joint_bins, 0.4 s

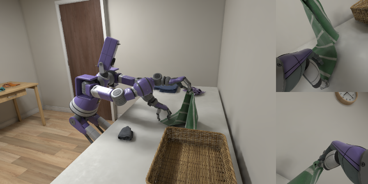R joints 117 20 -60 64 10 -50 55, 833 -122 1064, 72 -4 -69, 69 -3 72, 0, tips 16 44 124, 23 55 127, 6 44 122, -13 47 121. L joints 118 -7 -91 59 43 -87 92, 655 -86 813, 8 3 -100, -91 -41 -8, 55, tips 14 -12 124, 21 -82 126, 4 -82 125, -13 -82 122. Torso joints 289. Base. Camera 893 -1225 1393, -34 89 -30, 94 34 -5

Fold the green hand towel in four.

128 128 128 128 128 128 128 0 128 128 128 128 128 128 128 128 128 128 128 128 123 125 127 122 126 132 127 148 128 128 128 128 128 128 128 128 128 128 128 128 128 128 128 128
